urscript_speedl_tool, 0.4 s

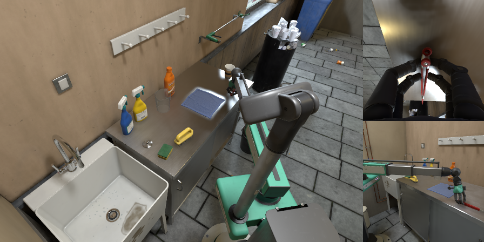R 468 1104 1441, 15 95 27, -88 0 48, 9, tips 17 -8 144, 18 17 143, -18 14 145, -18 -10 144. Camera 1472, 2 71 70, 100 -3 0

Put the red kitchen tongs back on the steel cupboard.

speedl(in_tool([0.001, 0.000, -0.001, 0.01, 0.01, 0.00]), a=5)
rq_move(224)
set_thumb([0.000, -0.052, 0.023])
set_index([-0.004, 0.072, 0.034])
set_middle([-0.005, 0.070, 0.032])
set_ring([-0.005, -0.066, 0.031])
